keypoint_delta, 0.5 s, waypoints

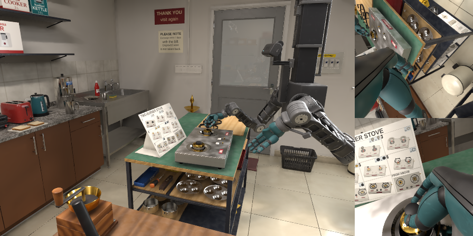R 221 502 1659, -53 66 -53, -71 0 70, 15, tips 15 25 124, 15 66 125, 7 45 63, -10 42 56. L 332 391 933, -75 64 -17, -12 -38 -92, 96, tips 15 12 123, 21 -106 124, 4 -106 125, -13 -107 122. Base. Camera 1496, 0 26 97, 100 0 0

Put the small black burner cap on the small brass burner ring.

R497516495490499511511499490t501517495i502484495m500500500r500500500 L501500500499500501499499501 B500500500
